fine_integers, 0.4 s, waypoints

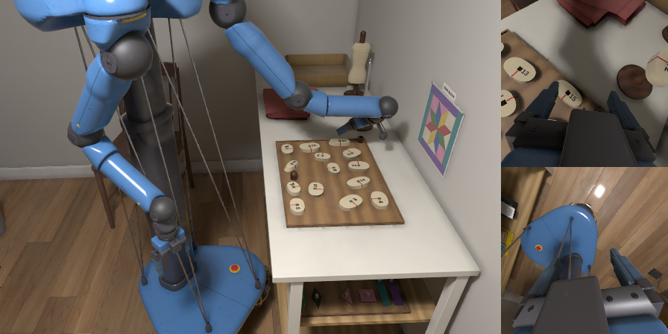R 92 -216 692, 0 0 -100, -27 -96 0, 94. L 411 553 876, -62 34 -71, 48 88 0, 94. Base. Camera 758 -839 1683, -41 70 -58, 87 49 -3
9204,-21598,69173,-31123,4243,14,9400,41141,55292,87592,-5852,-22949,-2457,9400,0,0,0

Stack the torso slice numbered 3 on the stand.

9155,-21556,69211,-31152,3997,16,9400,41001,54834,87309,-5802,-22978,-2392,9400,3,-14,-5
